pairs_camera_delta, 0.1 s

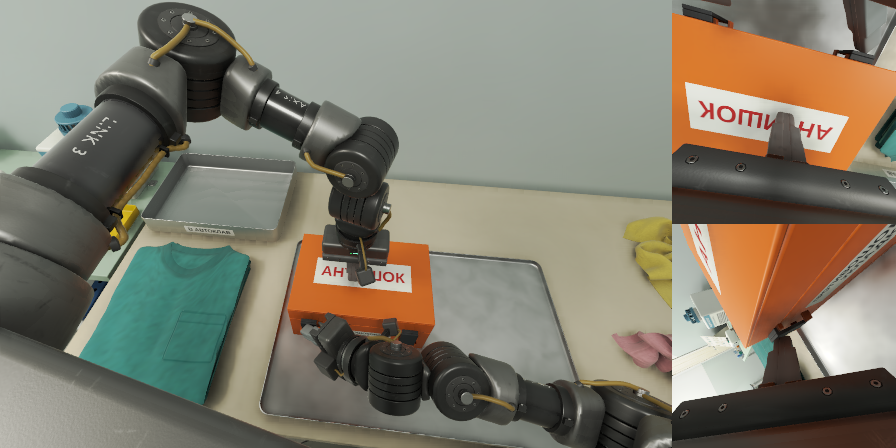R -50 202 611, -63 -3 78, 44 81 38, 0. L 34 98 641, 0 64 77, -99 -9 8, 0. Base. Camera 689, 0 -64 -77

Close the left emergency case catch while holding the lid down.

R: position x=+3 y=-10 z=+9 rotation rx=+0.3 ry=+0.7 rz=+0.8 grip=+1 | L: position x=-2 y=+8 z=+10 rotation rx=-0.3 ry=-0.2 rz=+0.3 grip=+2 | base forward=+0 left=+0 turn_left=+0.0
